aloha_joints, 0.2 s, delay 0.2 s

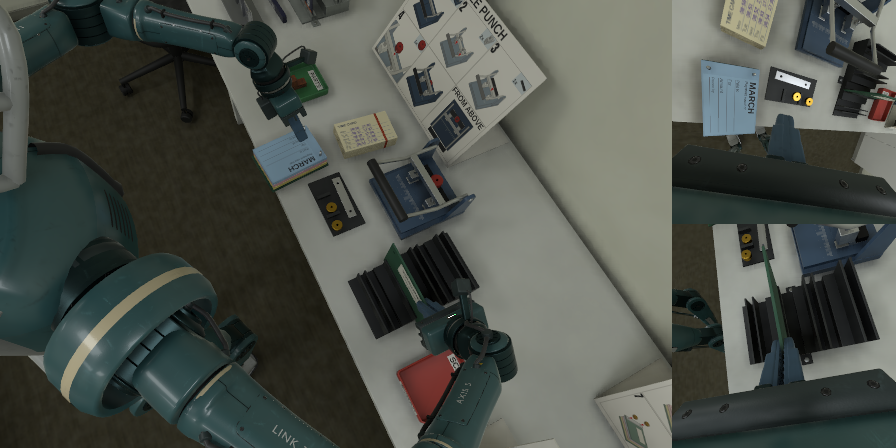R joints 2 92 -32 87 -45 53 89, 379 -475 921, 26 51 -82, 89 -45 0, 3. L joints 77 14 -84 81 86 -67 -140, 494 -68 985, 4 -42 -91, -42 -83 37, 0. Torso joints 464. Base. Camera 113 -405 1745, 33 19 -93, 61 -79 5
[1.348, 0.251, -1.466, 1.420, 1.499, -1.172, -2.446, 0.00, 0.035, 1.610, -0.563, 1.521, -0.777, 0.927, 1.548, 0.03, 0.464, 0.000, 0.000, 0.000]

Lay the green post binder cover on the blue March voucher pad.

[1.348, 0.252, -1.466, 1.421, 1.499, -1.172, -2.445, 0.00, 0.040, 1.662, -0.570, 1.548, -0.734, 0.924, 1.546, 0.00, 0.464, 0.000, 0.000, 0.000]
